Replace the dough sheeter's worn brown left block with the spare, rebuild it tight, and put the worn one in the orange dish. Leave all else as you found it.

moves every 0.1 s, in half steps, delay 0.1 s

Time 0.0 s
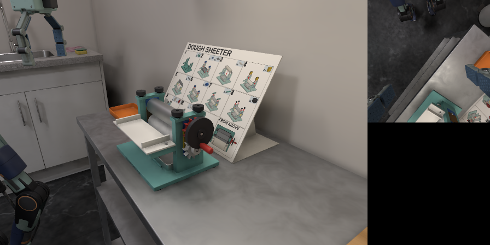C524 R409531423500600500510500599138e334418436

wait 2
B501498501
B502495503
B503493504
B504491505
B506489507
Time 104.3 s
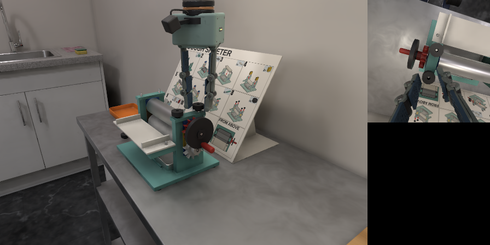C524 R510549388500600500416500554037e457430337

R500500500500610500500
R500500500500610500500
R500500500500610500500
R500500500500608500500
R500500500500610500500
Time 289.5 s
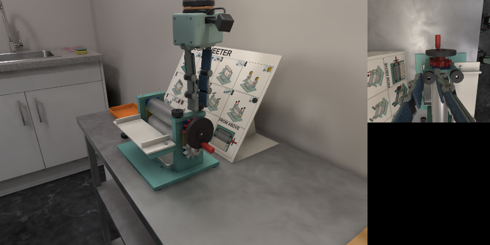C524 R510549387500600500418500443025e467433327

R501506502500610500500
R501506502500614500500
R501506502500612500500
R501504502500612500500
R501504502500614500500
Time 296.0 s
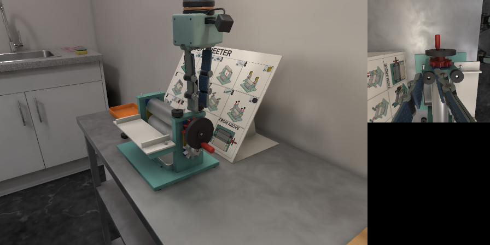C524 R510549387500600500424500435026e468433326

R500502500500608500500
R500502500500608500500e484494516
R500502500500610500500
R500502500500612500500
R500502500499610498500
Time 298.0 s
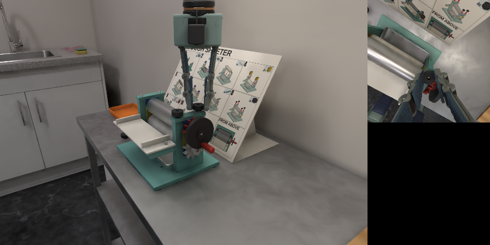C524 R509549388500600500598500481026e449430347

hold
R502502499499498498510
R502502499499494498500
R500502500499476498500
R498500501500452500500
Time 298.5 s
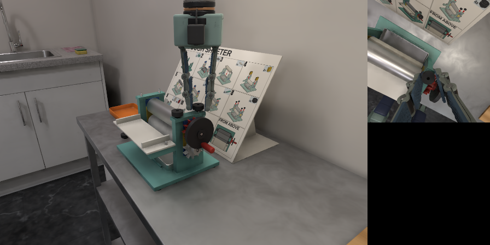C524 R510550387500600500598500481034e449430348

R498500501500424500500
R500500500500400500500
R500500500500392500500
R500498500500390500500
R500500500500388500500
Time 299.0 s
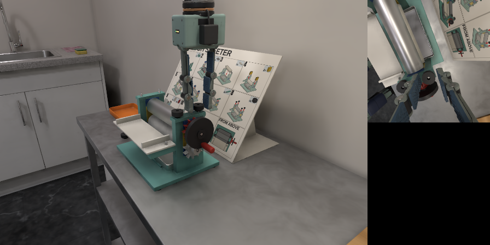C524 R510550388501600500585500553036e452430344

R500500500498390501500
R500500500498390501500e524502477
R500500500500392500500
R502500499501390502500
R500500500501388502500
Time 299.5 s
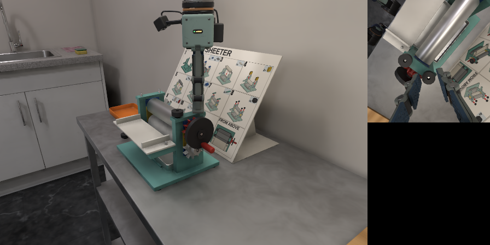C524 R509550387501600499486501599036e458430337

R500500500500392500500
R500500500500390500500
R500500500498392501500
R500500500498390501500
R500500500500390500500
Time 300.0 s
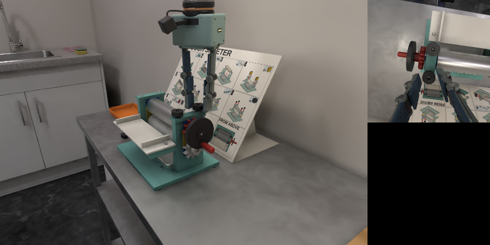C524 R510550387500600499412501547036e462431333

R500500500500388500500
R500500500500392500500
R500500500500392500500
R499500498500392500500e528514473
R500500500501390502500
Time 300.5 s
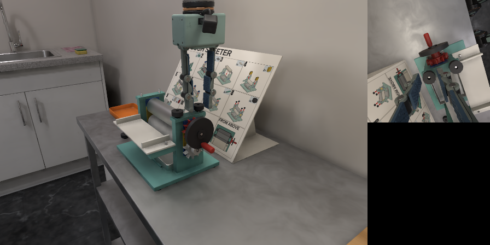C524 R510550387501600500415500447036e467433327

R502500499501392502500
R500500500500392500500
R500500500499392498500
R500500500500396500500
R500500500500438500500
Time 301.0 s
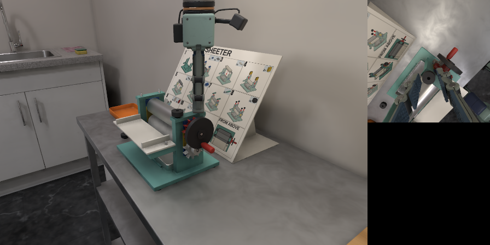C524 R510550387501600500504500400036e474437319

R500500500500478500500
hold
hold
R500500500500502500464
R500500500500506500500
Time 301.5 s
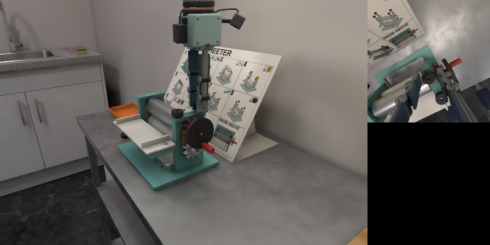C524 R510550387500600500531500405036e476438318

R500500500500524500500
R502500499500548500500
R502500499500576500500
R502502499500598500500
R502502499500610500500
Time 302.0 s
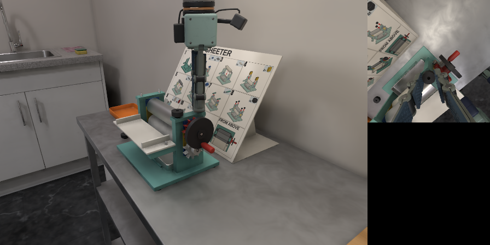C524 R509550387500600500497500400026e474437320

R502502499500608500500
R502502499500608500500
R502502499500608500500
R502502499499612498500
R500502500499608498500e481494520
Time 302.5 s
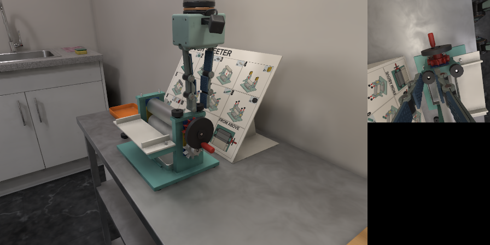C524 R510550387500600500412500453026e467433327

R502502499500608500500
R502502499500608500500
R502502499500612500500
R500502500500608500500
R500502500500608500500
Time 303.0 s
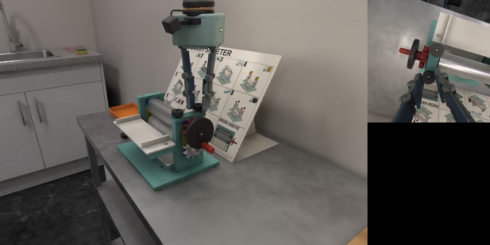C524 R509550388500600500421500562026e460430334

R500502500500608500500
R500502500500612500500
R500502500500610500500
R500502500500610500500
R500502500500612500500
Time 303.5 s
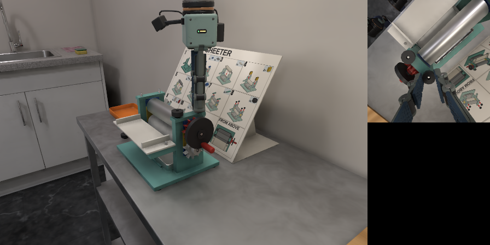C524 R509550388500600500513500599026e455430340

R500502500500610500500
R500502500500608500500
R500502500500608500500
R500502500500608500500e488500516
R500502500499610498500
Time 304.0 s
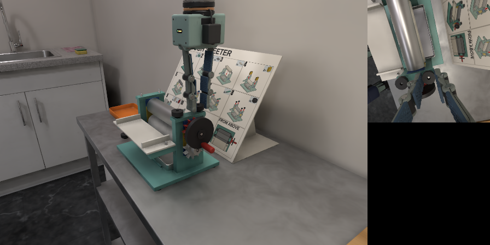C524 R509550388500600500592500539026e451430345

R500502500499604498500
R500502500499562498500
R500502500499524498500
hold
hold
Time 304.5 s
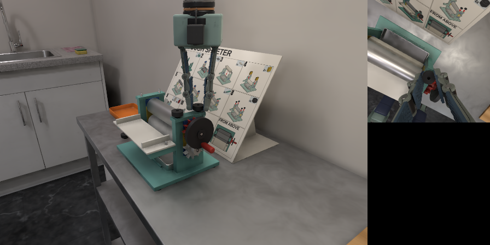C524 R509550388500600499598500479026e449430348

R500502500500498500511
R500502500500494500500
R500502500500474500500
R500500500500452500500
R500500500500424500500
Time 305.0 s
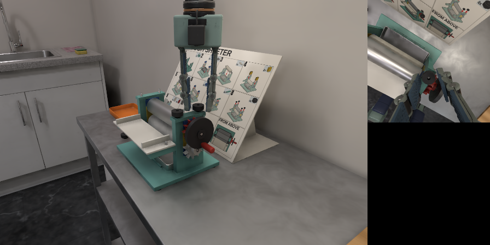C524 R509550388500600499599500487037e450430348

R502500499500402500500
R500500500500392500500
R500500500500390500500
R500500500500390500500
R502498499501390502500
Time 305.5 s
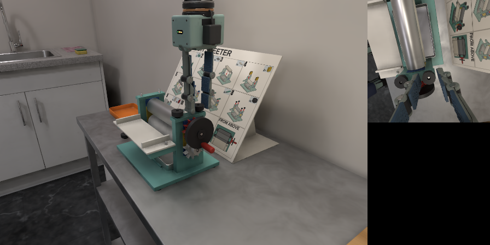C524 R509550388501600499572500569037e453430343

R500498500501390502500
R501500502500390500500e521502477
R500502500500392500500
R502500499500388500500
R500500500500392500500
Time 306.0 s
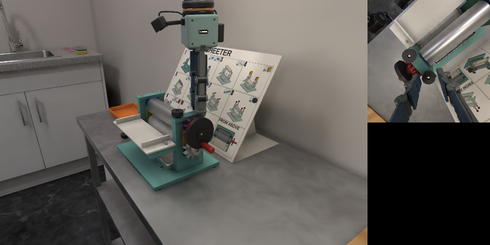C524 R510550388501600500475501597037e458430337

R498500501498392501500
R500500500498390501500
R500500500501390502500
R500500500501392502500
R500500500500390500500
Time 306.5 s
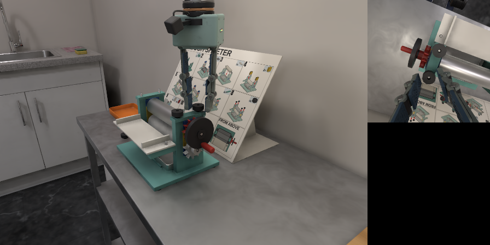C524 R510550388500600500404500528037e463431332

R500500500500392500500
R499500498500390500500e526512474
R502500499500390500500
R502500499500392500500
R500500500500392500500
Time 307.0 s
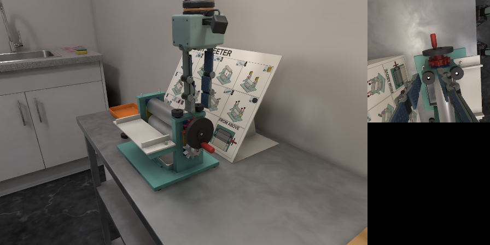C524 R510550387500600500429500430037e469434325

R500500500500392500500
R500500500500390500500
R500500500500396500500
R500500500500436500500
R500500500500478500500
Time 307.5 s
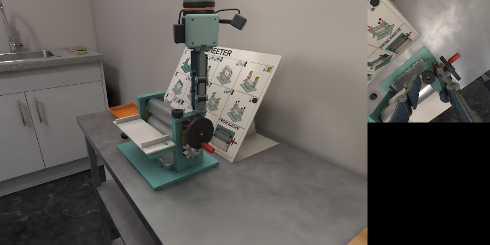C524 R510550387500600500528500404037e476438318

hold
hold
R500502500500502500464
R500500500500506500500
R500500500500524500500
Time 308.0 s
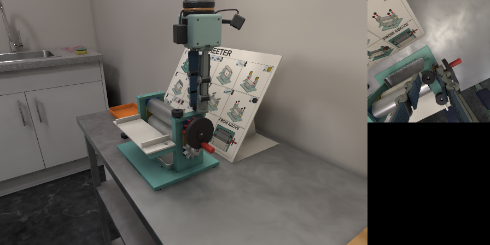C524 R510550387500600500531499405033e476438318

R500500500500548500500
R502500499500576500500
R502500499500600500500
R502500499500610500500
R500500500500610500500e478488522
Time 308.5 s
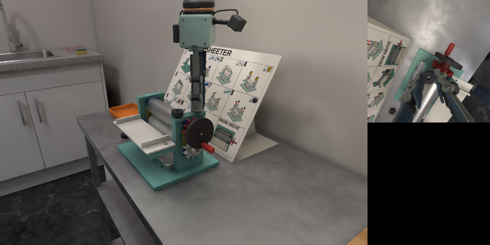C524 R510550387500600500457500410024e471435323

R500500500500610500500
R500500500500608500500
R502500499500610500500
R500500500500610500500
R500502500500610500500
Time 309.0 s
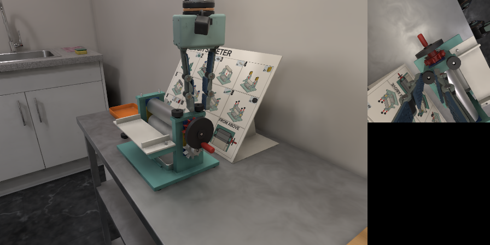C524 R509550387500600500402500482024e466432328

R500502500500610500500
R500502500500610500500
R500502500500610500500
R500502500500608500500
R502502499500610500500
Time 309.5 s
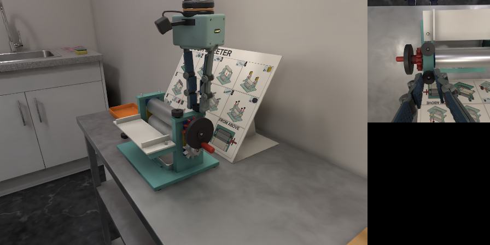C524 R509550388501600500444501583024e459430336

R500502500500610500500e488498516
R500502500500612500500
R500502500500608500500
R500502500500610500500
R500502500500610500500
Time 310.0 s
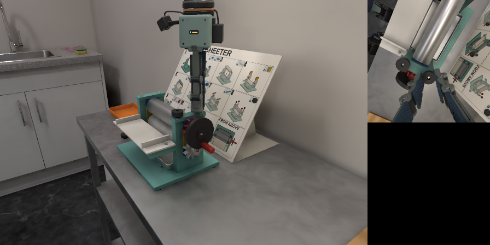C524 R509550388500600499543500590024e455430341

R500502500500610500500
R500502500500610500500
R500502500500610500500
R500502500499610498500
R500502500499602498500
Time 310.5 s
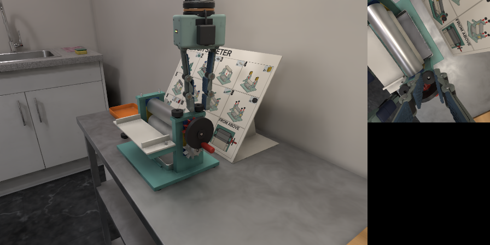C524 R509550388500600500598500518024e451430345

R500502500499564498500
hold
hold
hold
R500502500499500498512
R500502500499494498500
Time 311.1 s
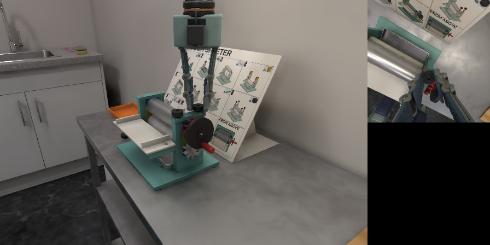C524 R509550388500600500598500479024e449430348

R500502500500474500500
R500500500500452500500
R502498499500424500500
R500498500500402500500
R500500500500390500500e520498475
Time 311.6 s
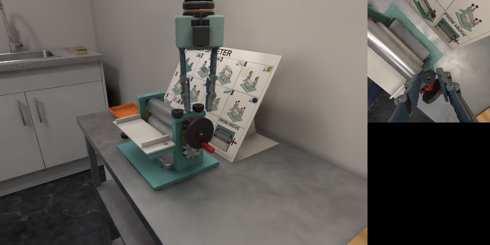C524 R509550388500600499599500514037e451430347

R500500500500392500500
R502500499500392500500
R501500502500392500500
R500500500500390500500
R500500500498388501500
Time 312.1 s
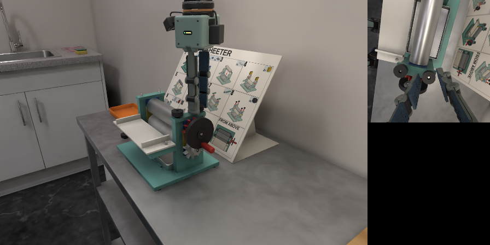C524 R510550388501600499538500593036e455430341

R500500500499390503500
R500500500501390502500
R500500500500390500500
R500500500500390500500
R500500500500392500500
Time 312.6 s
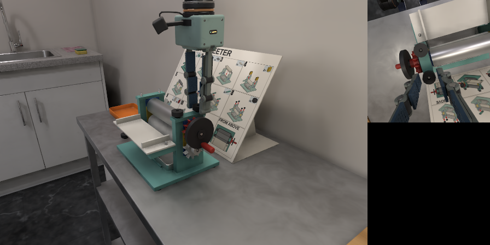C524 R510550387501600500437501578037e460430335

R500500500500392500500
R500500500500392500500e525508475
R500500500498388501500
R502500499498388501500
R500500500500390500500
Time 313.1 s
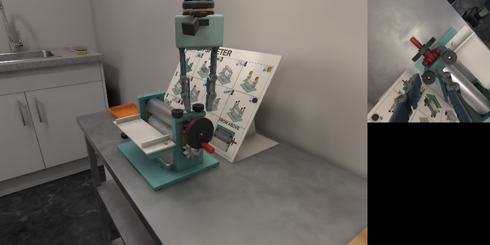C524 R510550387500600499401500486036e465432329

R499500498500392500500
R500500500500390500500
R501500502501390502500
R500500500501392502500
R500500500500392500500
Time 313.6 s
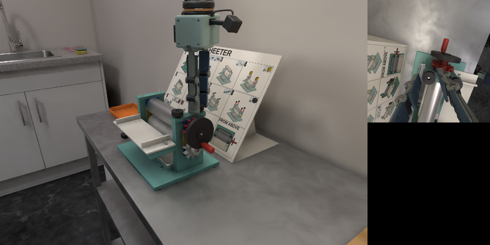C524 R510550387500600500463500407037e472435323

R500500500500398500500e529520474
R500500500500436500500
R500500500500480500500
hold
R500500500500500500500
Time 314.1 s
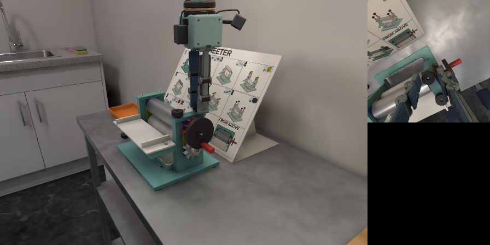C524 R510550387500600500531500405037e477439318

hold
R500500500500500500464
hold
R500500500500506500500
R499500498500528500500
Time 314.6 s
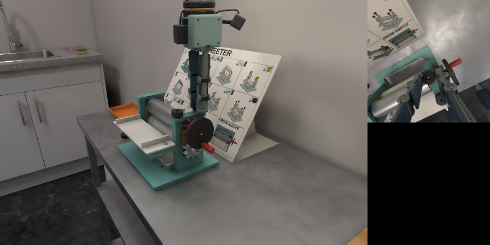C524 R510550388500600500531500405027e477439318

R499500498500552500500
R499500498500578500500
R499502498500600500500
R500502500500610500500
R500502500500608500500
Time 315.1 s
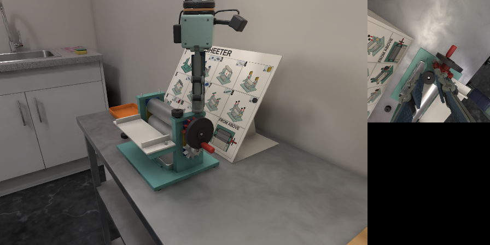C524 R510550387500600500465500406026e471435323

R500502500500610500500
R500502500500608500500
R500502500499608498500
R500502500499608498500e481494520
R500502500500608500500
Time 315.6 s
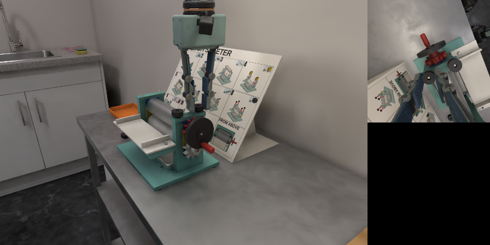C524 R510550387500600500403500474026e466432329

R500502500500608500500
R501502502500612500500
R501502502500610500500
R501502502500608500500
R503502501500610500500
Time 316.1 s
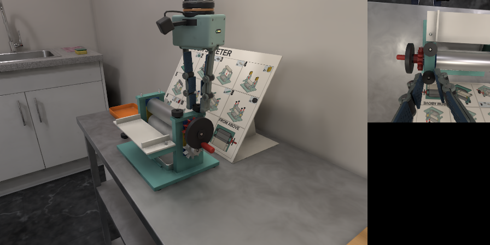C524 R509550387500600500429500570026e461430334

R502502499500610500500
R502502499499608498500
R502502499499608498500
R502502499500610500500
R502502499500610500500
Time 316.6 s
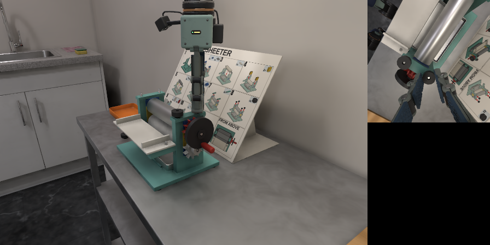C524 R509550388500600500525500597026e456430340

R502502499499610498500
R502502499499610498500
R502502499499608498500e488502516
R502502499499598498500
R502502499500582500500
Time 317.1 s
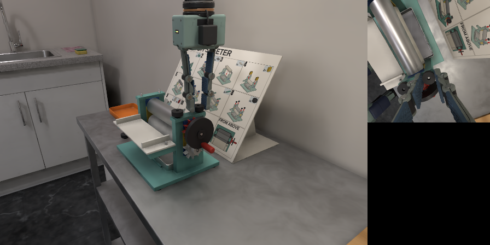C524 R510550388500600499598500521026e451430346

R501502502500564500500
R501502502500548500500
R501502502499532498500
R500502500499522498500
R500502500500514500500
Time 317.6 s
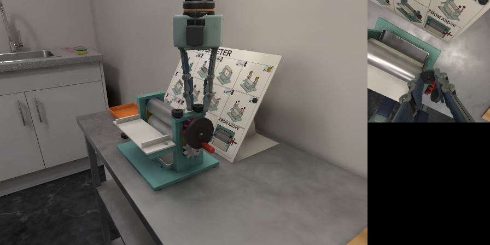C524 R509550388500600499597500475025e449430348

hold
hold
R500502500500504500512
hold
hold
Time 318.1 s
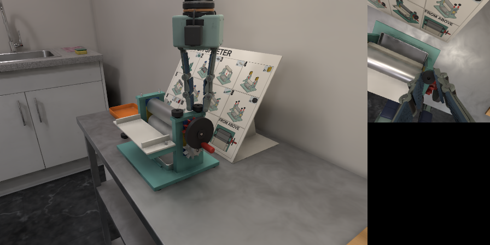C524 R509550388500600499595500470028e449430349

hold
R500490500
R500474500
R498466508500496500500
R495470524500488500500
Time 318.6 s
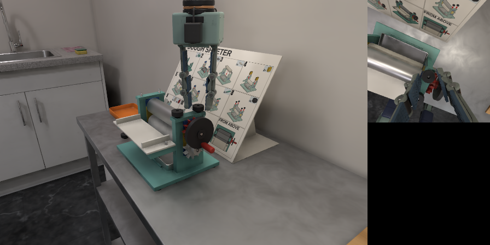C524 R509548388500600499595500469037e448429348

R490478547500466500500
R485486575500434500500
R483498592500414500500
R483514601500404500500
R483528599501402502500
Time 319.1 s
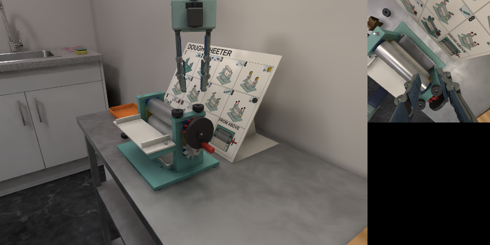C524 R507543403500600499599500515037e449432352

R477540598501398502500
R470550590502398499500
R464556582502400499500
R457560575503400501500
R451566569503400501500
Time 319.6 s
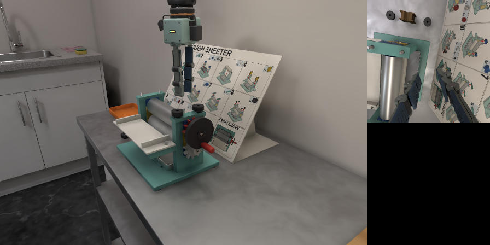C524 R501554429500600499545501589037e456445364

R445568561503400501500e516546532
R438568553502400499500e515546531
R440568545502416499500e506544531
R442570540503444501500
R452562529503472501500
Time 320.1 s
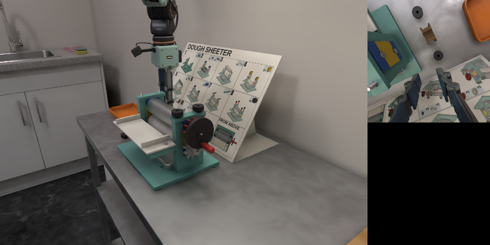C524 R486572445501600499457501590037e460458374

R469546515502490499500
R488526507
R496512500
hold
hold
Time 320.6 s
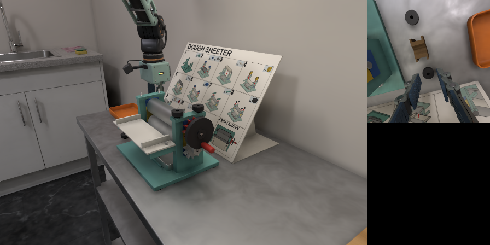C524 R479583450501600500446500584037e459465379

R500500500
R500506500500508500500
R500516500498522501500
R500524500498524501500
R500530500500512500500
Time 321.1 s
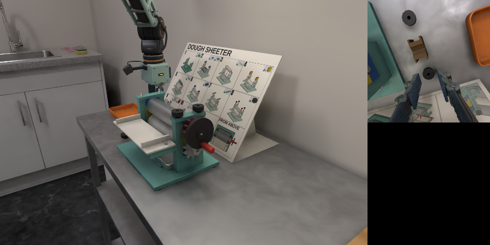C524 R479585450501600500453500588037e458465380

R500524500
R500512500
hold
hold
R500500500500500500464
hold
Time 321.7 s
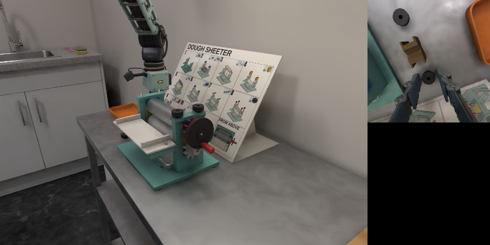C524 R479590450501600500457500590037e458468382

hold
hold
hold
hold
R502496499
